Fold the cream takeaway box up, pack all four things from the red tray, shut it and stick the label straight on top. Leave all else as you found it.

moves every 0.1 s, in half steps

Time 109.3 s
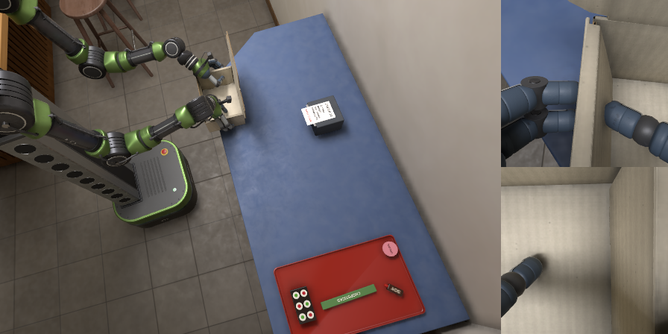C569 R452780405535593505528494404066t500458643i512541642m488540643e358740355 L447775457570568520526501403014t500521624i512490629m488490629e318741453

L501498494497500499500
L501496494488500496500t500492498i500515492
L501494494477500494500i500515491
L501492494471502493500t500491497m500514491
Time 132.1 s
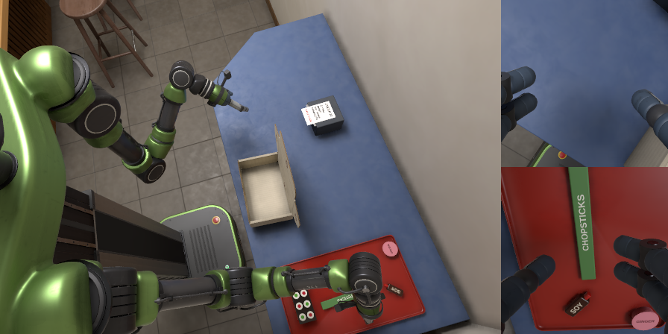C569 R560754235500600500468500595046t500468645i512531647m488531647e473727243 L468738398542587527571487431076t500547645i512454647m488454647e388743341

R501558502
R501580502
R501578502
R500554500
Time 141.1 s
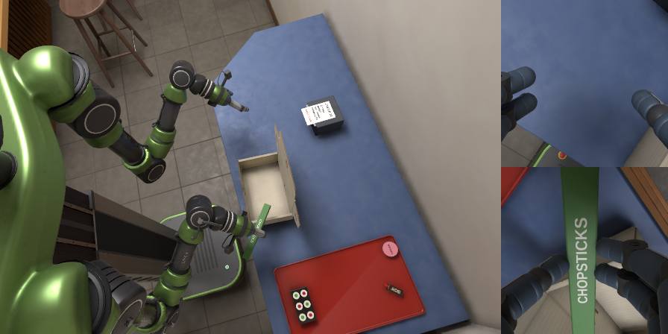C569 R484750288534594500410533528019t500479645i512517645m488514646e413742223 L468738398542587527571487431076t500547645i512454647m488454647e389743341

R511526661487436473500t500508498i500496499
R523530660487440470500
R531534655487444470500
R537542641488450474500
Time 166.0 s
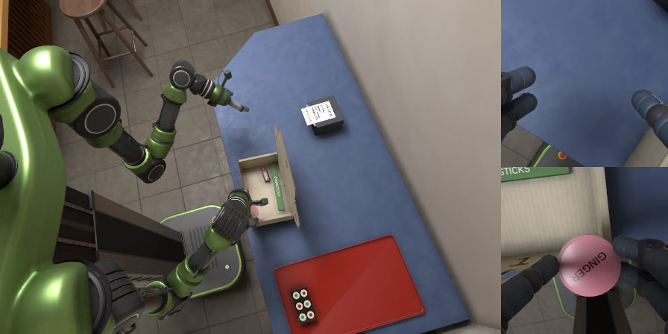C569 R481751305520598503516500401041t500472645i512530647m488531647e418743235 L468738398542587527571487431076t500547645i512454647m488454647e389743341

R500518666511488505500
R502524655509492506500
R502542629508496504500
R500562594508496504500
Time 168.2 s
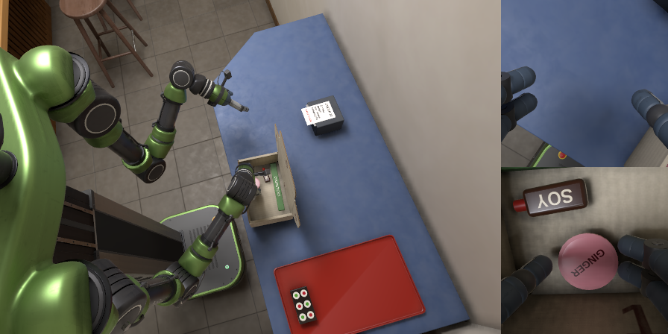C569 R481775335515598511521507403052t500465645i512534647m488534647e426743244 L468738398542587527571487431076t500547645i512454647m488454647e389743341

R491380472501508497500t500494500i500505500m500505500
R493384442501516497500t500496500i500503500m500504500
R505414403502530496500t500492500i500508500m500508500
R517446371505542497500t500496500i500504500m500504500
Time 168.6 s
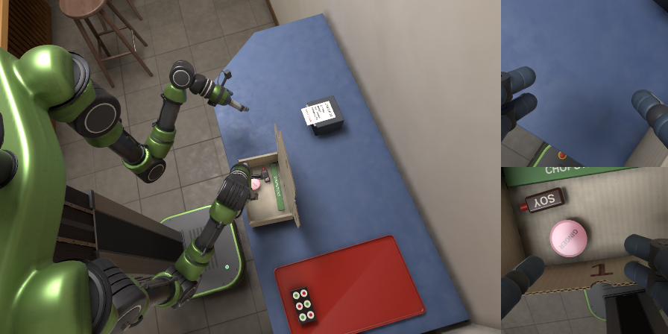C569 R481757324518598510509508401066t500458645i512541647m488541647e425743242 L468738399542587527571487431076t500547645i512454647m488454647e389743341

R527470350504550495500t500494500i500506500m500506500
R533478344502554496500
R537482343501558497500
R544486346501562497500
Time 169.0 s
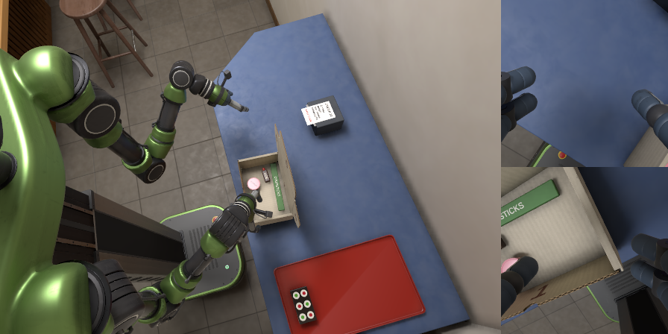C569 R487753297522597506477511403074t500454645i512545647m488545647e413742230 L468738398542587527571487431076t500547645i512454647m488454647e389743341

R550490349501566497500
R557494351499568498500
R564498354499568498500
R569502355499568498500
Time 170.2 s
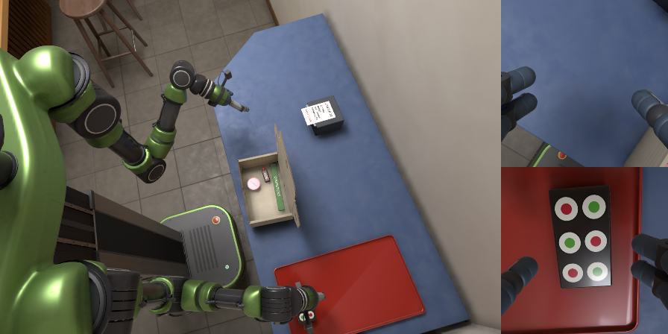C569 R522766230505599484404501472074t500454645i512545647m488545647e421743237 L468738398542587527571487430076t500547645i512454647m488454647e389743341

hold
hold
hold
hold
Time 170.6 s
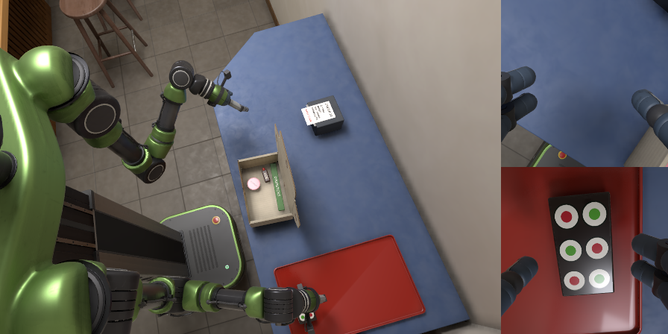C569 R522767229505599483404500473074t500454645i512545647m488545647e422743237 L468738398542587527571487431076t500547645i512454647m488454647e389743341

hold
R502502499
hold
hold
hold
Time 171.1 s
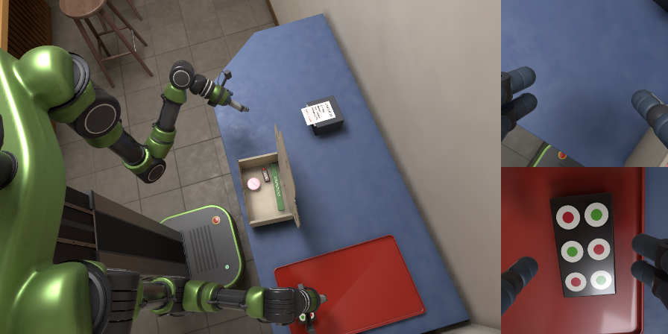C569 R523767229505598483404500473074t500454645i512545647m488545647e422743237 L468738398542587527571487431076t500547645i512454647m488454647e389743341

R499528498t500504500i500496500m500496500
R501556497i500498500m500498500
R499570496i500497500m500497500
R501560497t500503500i500498500m500498500
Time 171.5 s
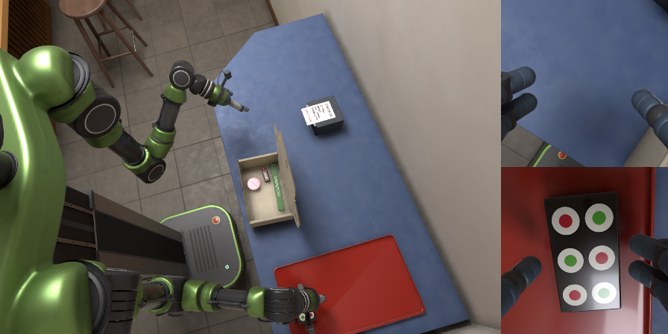C569 R523775228505598483404500473068t500457645i512543647m488543647e420743237 L468738398542587527571487431076t500547645i512454647m488454647e389743341

R499538498t500507500i500494500m500494500
Rt500502500i500499500m500499500
Rt500499500
Rt500504500i500496500m500496500
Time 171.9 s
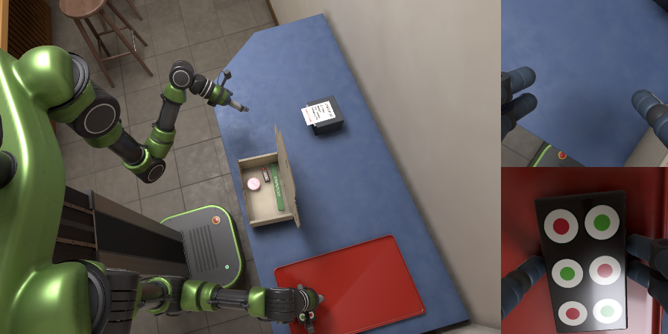C569 R523779228505598483404500473063t500460645i512540647m488541646e419743237 L468738398542587527571487431076t500547645i512454647m488454647e389743341

Ri500495500m500495500
hold
Rt500505500i500495500
Rt500499500i500500499
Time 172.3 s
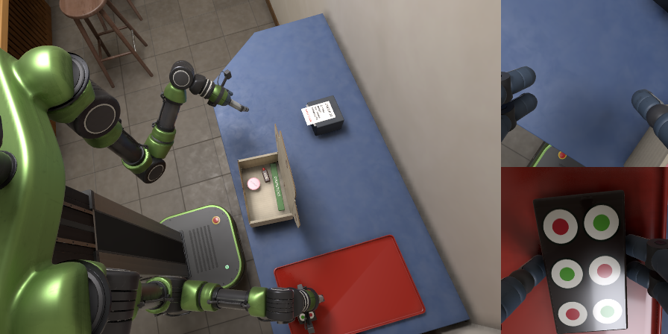C569 R523779228504598483404499473057t500464646i512537647m488540646e419743237 L468738398542587527571487431076t500547645i512454647m488454647e389743341

Rt500499500
Rt500503499i500498499m500498500
Rt500507499i500494500m500495500
Rt500511498i500491499m500492500
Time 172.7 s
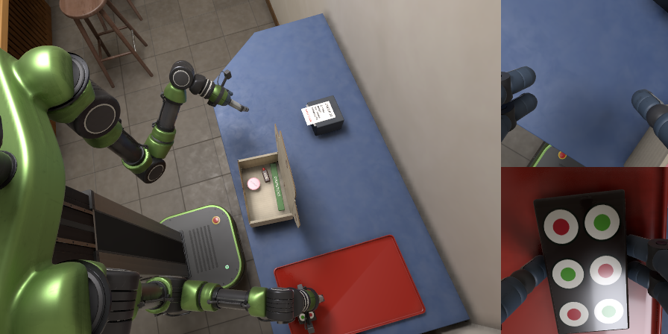C569 R523779228504598483404499473056t500465645i512537646m488540646e419743237 L468738398542587527571487431076t500547645i512454647m488454647e389743341

Rm500491500
Ri500490499m500490500
R500492500t500508499i500489499
R500478500
R500444500t500509499
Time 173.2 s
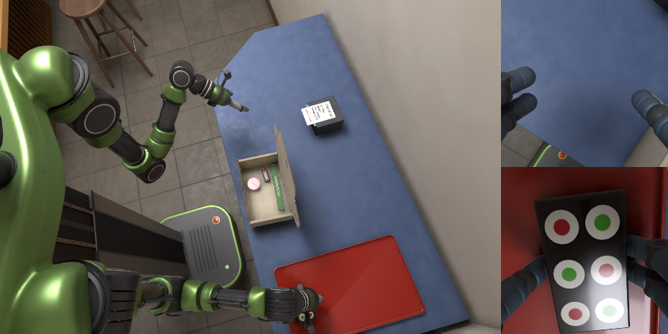C569 R523779228504599483404500473053t500466645i512536647m488537647e419743237 L468738398542587527571487431076t500547645i512454647m488454647e389743341

R499418498
R497428499t500510498m500495499
hold
hold
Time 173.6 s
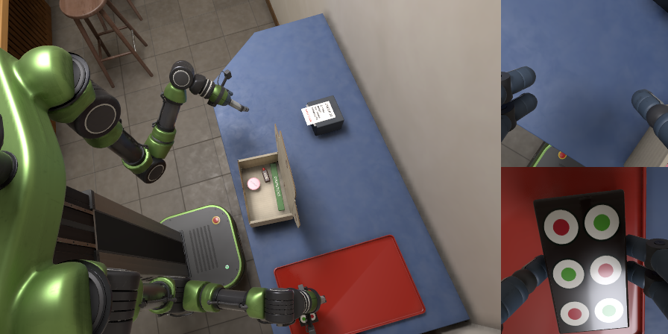C569 R523768228505598483404500473053t500466645i512536647m488537646e422743237 L468738398542587527571487431076t500547645i512454647m488454647e389743341

hold
hold
R473466535500484493500
R444436571499466488500
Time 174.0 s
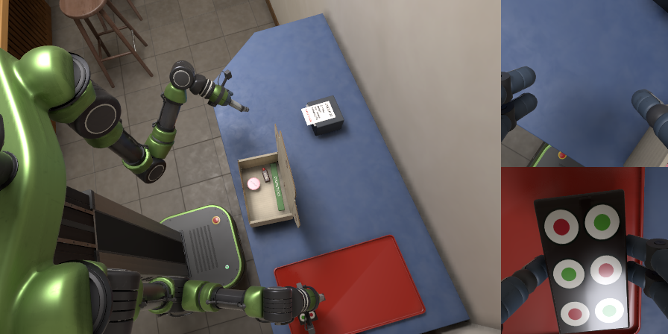C569 R521765231508598484405502468053t500467645i512536647m488537646e421743237 L468738398542587527571487431076t500547645i512454647m488454647e389743341

R424420602500450486500
R417426613499442488500
R418442622500436493500
R420458628499430496500
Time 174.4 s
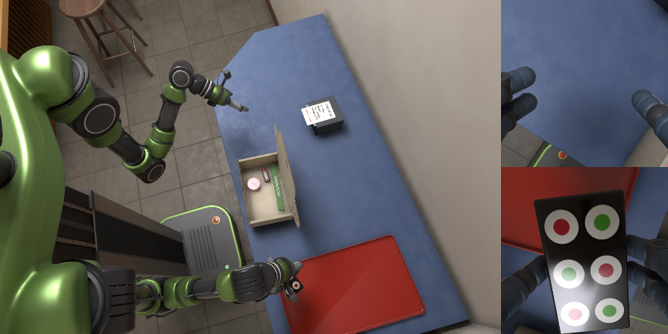C569 R509753249519597487419508442053t500467645i512536647m488537646e410742235 L467738398542587527571487431076t500547645i512454647m488454647e389743341

R423472633499428498500
R425480637498424501500
R429488639498424501500
R437492643498422501500
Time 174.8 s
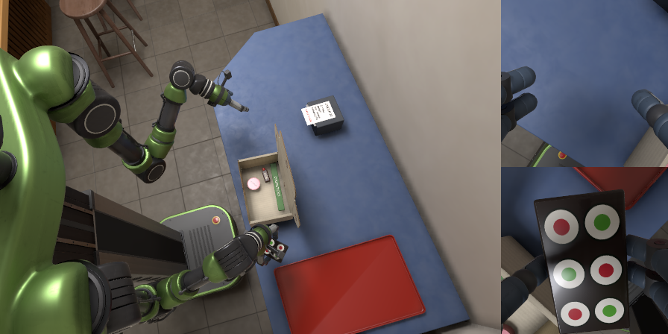C569 R495749276524597495457506410053t500467645i512536647m488537646e407742231 L468738398542587527571487431076t500547645i512454647m488454647e389743341

R450500649498424504500
R467508652496426505500
R486518656496432508500
R500528651494438509500
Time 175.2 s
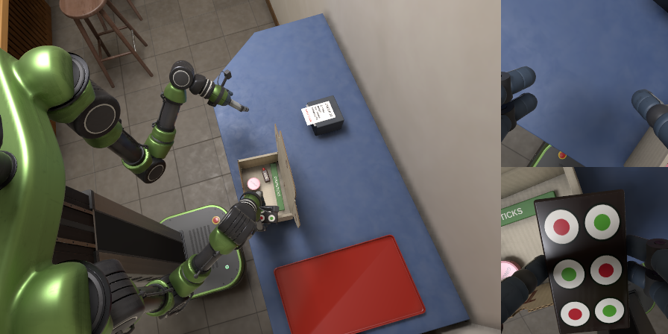C569 R490751302522598502499502400053t500467645i512536647m488537646e419743235 L468738398542587527571487431076t500547645i512454647m488454647e389743341

R504544625494450509500
R501562588496464508500
R495578547
R491586518501492502500
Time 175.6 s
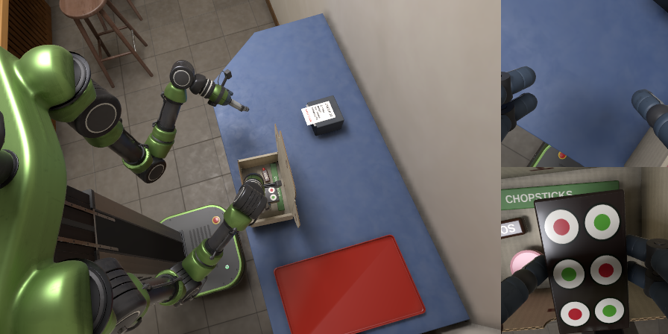C569 R491761317517598503518499402053t500467645i512536647m488537646e428742243 L468738399542587527571487431076t500547645i512454647m488454647e389743341

R489588502
R491584497
R493570497
R497552499
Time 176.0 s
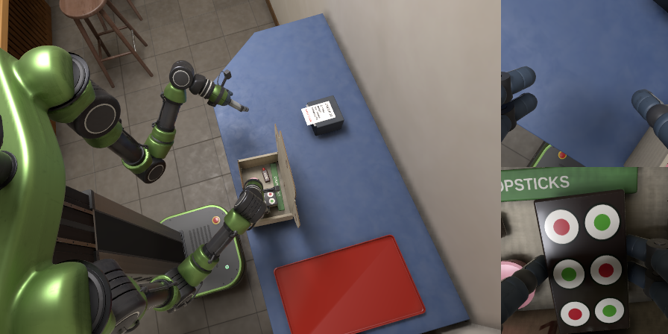C569 R489777317517598503519500402053t500467645i512536647m488537646e424743239 L468738398542587527571487431076t500547645i512454647m488454647e389743341

R503530501
R507514500t500507499i500492499m500495500
Rt500502500i500497500m500498500
Rt500499500i500501500m500501500
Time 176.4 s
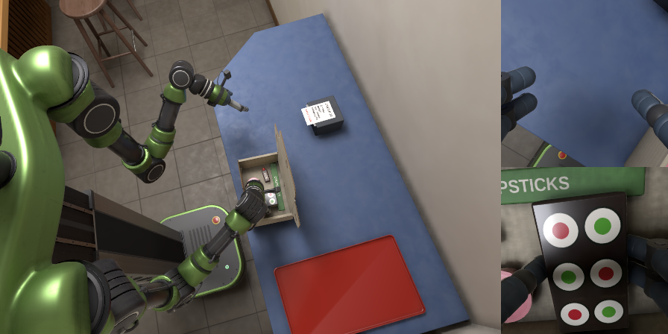C569 R490779318517598503519500402054t500466645i512537647m488537646e423743239 L467738398542587527571487431076t500547645i512454647m488454647e389743341

Rt500498500i500502500m500502500
Rt500497500i500503500m500504500
Rt500496500i500504500m500505500
R499498498t500494500i500504500m500505500
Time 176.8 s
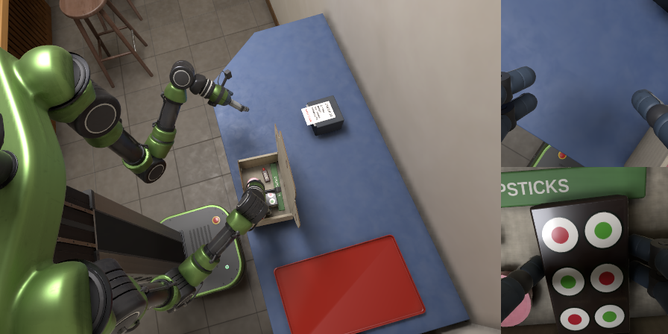C569 R490780318517598503519500402061t500462645i512540647m488541646e423743239 L468738398542587527571487431076t500547645i512454647m488454647e389743341

Ri500502500m500504500
Rm500501500
Rm500498500
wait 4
R496498498
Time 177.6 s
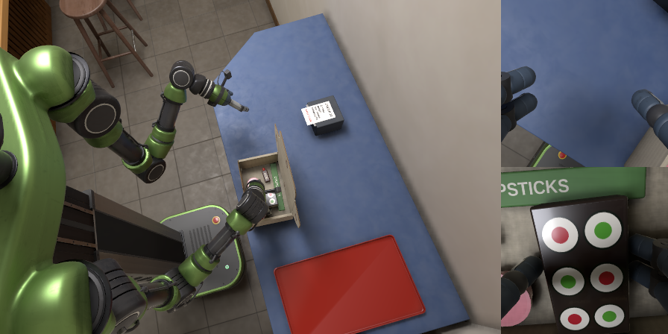C569 R490780318517598503519500402066t500458645i512541647m488541646e423743239 L468738398542587527571487431076t500547645i512454647m488454647e389743341

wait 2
R499498498
hold
R499498498
Rt500504500i500496500m500496500
Rt500505500i500495500m500495500
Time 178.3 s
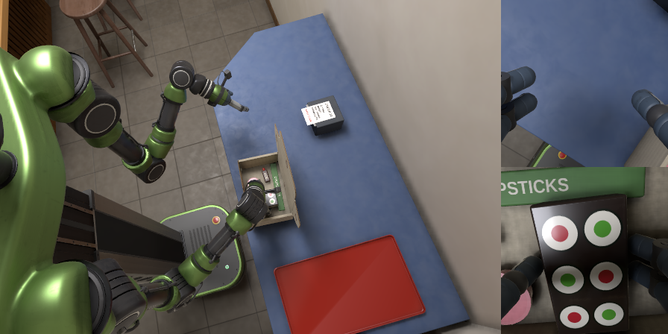C569 R490779317517598503519500402065t500459645i512541647m488541646e423743239 L468738398542587527571487431076t500547645i512454647m488454647e389743341

Rt500505500i500495500m500495500
Rt500505500i500495500m500495500
Rt500505500i500495500m500495500
Rt500501500i500499500m500499500
Rt500504500i500497500m500497500
Rt500508499i500494499m500494499
Rt500510498i500492498m500492499
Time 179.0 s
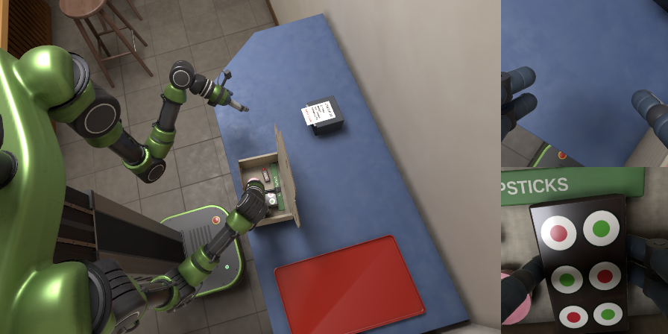C569 R490779317517598503519500402054t500465645i512536647m488536647e423743239 L468738398542587527571487431076t500547645i512454647m488454647e389743341

R503498501
R507496500t500510498i500491499m500491499
R507498500
hold
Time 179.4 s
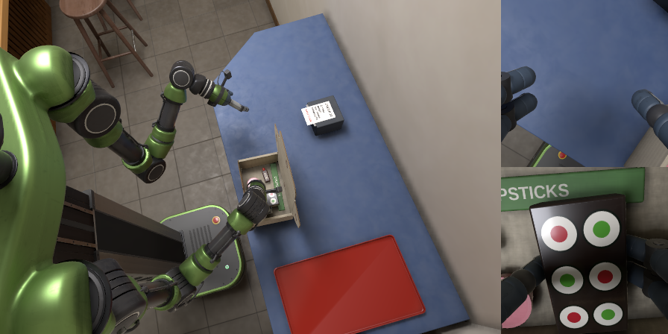C569 R491779318517598503519500402052t500466645i512535647m488536646e424743240 L468738398542587527571487431076t500547645i512454647m488454647e389743341

hold
Rt500507499i500493499m500493499
Rt500502500i500498500m500498500
Rt500499500i500501500m500501500
Rt500498500i500502500m500502500
Rt500497500i500503500m500503500
Rt500496500i500504500m500504500
Rt500495500i500504500m500504500
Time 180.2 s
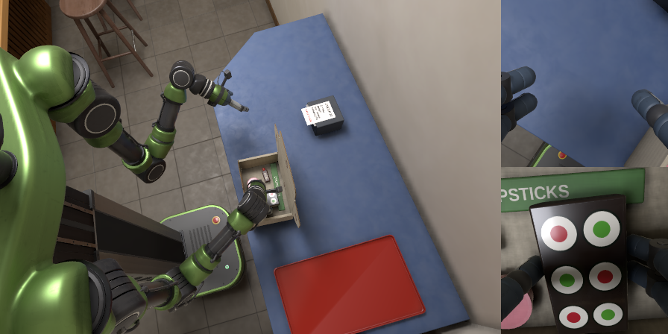C569 R491779318517598503519500402061t500461645i512539647m488540647e424743240 L468738398542587527571487431076t500547645i512454647m488454647e389743341

Rm500502500
hold
hold
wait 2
R496462498 L505506489511514491500
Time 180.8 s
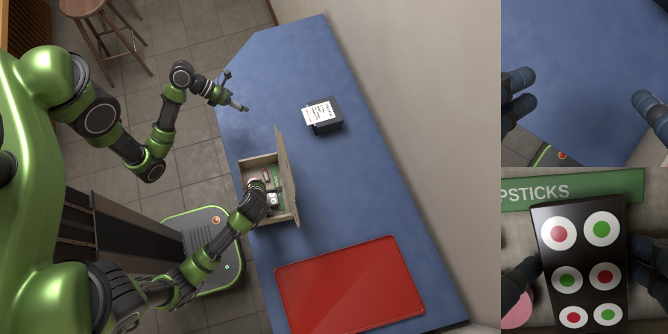C569 R491779318517598503519500402065t500458645i512541647m488541647e424743240 L468738398543586527570487430076t500547645i512454647m488454647e389743341

R493424497 L510512479521530484500
R488392496 L513518472528540477500
R484386494499496496500t500496500i500504500m500504500 L514518471530540473500
R483402497492480477500 L516520470529540471500
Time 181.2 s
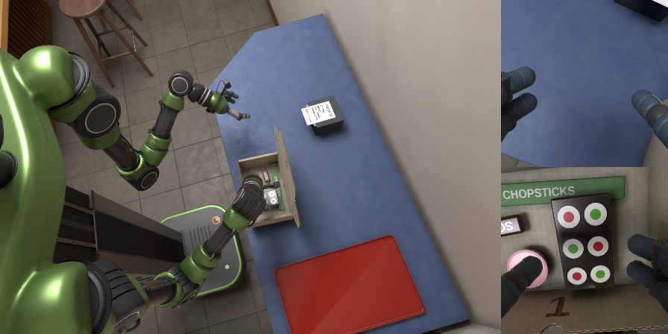C569 R489762317519598504521500402069t500456645i512543647m488542647e426743242 L471741394560575528551491415076t500547645i512454647m488454647e383742334

R487426499483462456500 L516522470529538468500
R490446499477450443500t500497500i500503500m500503500 L518524469530536466500
R492456498472444440500t500498500i500502500 L517522472527532465500
R492460498469442439500 L512514478519522475500
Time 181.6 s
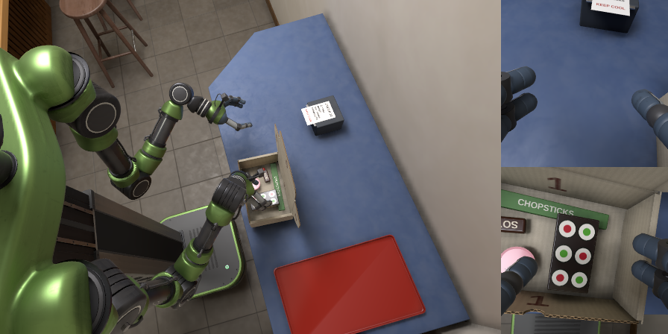C569 R489751317550587501545475414075t500453645i512546647m488546647e425743242 L475745389579556525531498405076t500547645i512454647m488454647e378740326

R492462498467442440500
R493460497464442442500
R495460496461444442500
R496458498458444444500
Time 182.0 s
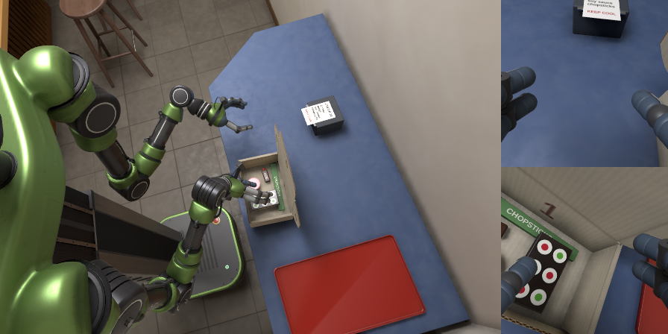C569 R489744317576564506555440442076t500453645i512546647m488546647e422743239 L475745388581553524528500404076t500547645i512454647m488454647e377740324

R496458498454446446500
R495456496453446447500
R495456496448448448500
R496454498445450450500
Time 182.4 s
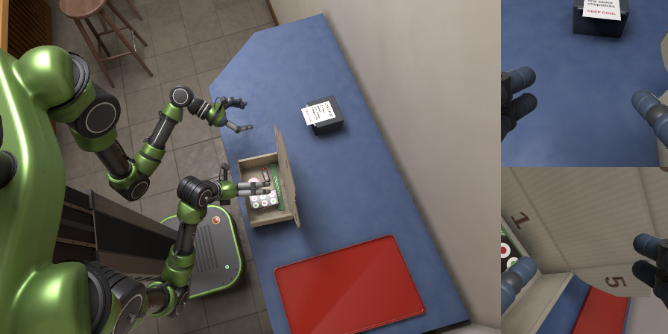C569 R488736317589541518544412481076t500453645i512546647m488546647e420743235 L475745388581553524528500404076t500547645i512454647m488454647e377740324

R496456498446454455500
R498468497460468469500
hold
hold
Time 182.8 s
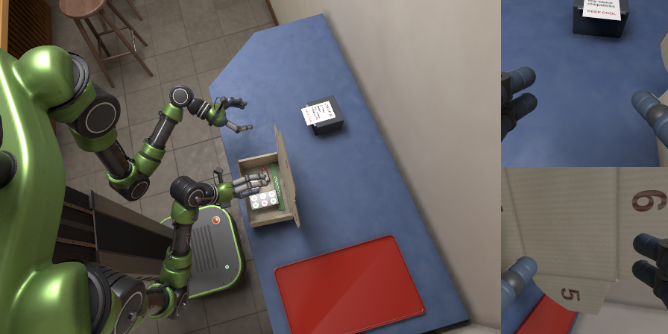C569 R488731317591530527529405508076t500453645i512546647m488546647e420743233 L475745388581553524528500404076t500547645i512454647m488454647e377740324

hold
hold
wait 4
R497496499 L499494498
R497484499e500484500 L499482498e500484500
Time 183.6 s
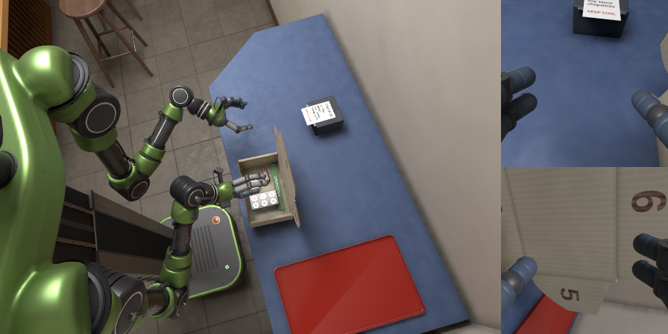C569 R488731317592530527529405508076t500453645i512546647m488546647e420743234 L475745388581553524528500404076t500547645i512454647m488454647e377740324

R499466498e500466500 L499466498e500466500
R499446498e501452502 L499448498e501452502
R499436498e502448506 L498436497e502450503
R499440498e501448504 L498438497e502450503
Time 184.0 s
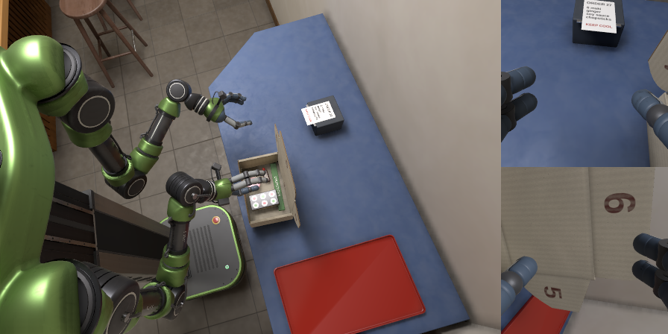C569 R488721317592530527529405508076t500453645i512546647m488546647e420736234 L475736388581553524528500404076t500547645i512454647m488454647e377733325

R499446498e501450502 L499444498e501450502
R499450498e499450498 L499450498e500450500
R499450498e500450500 L497450499e500450500
R497456499e499450496 L497456499e499450498
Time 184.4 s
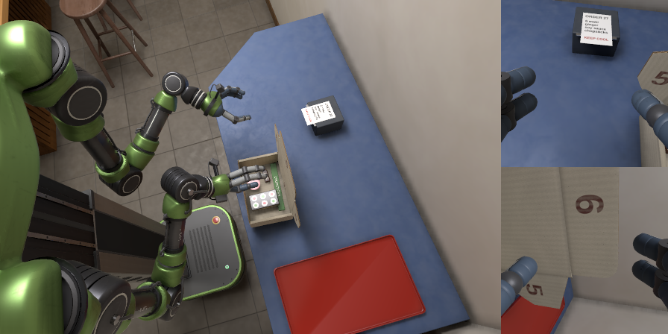C569 R488712317592530527529405508076t500453645i512546647m488546647e420727235 L475727388581553524528500404076t500547645i512454647m488454647e377724325

R497470499e496456491 L497470499e498456497
L499486498
hold
R499498498
hold
